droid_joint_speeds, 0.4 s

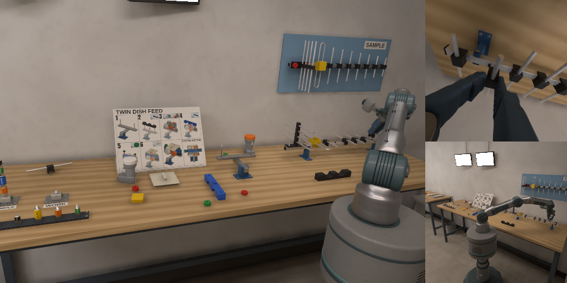R joints 73 60 40 27 63 -60, 375 -760 129, 48 -17 -86, 37 93 3, 20. Torso joints 164. Base. Camera -308 1120 631, 69 -64 -33, -66 -74 5

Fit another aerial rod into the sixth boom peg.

[0.00, 0.01, -0.02, 0.00, 0.01, 0.00, 0.88, 0.000, 0.000, 0.000, 0.000]
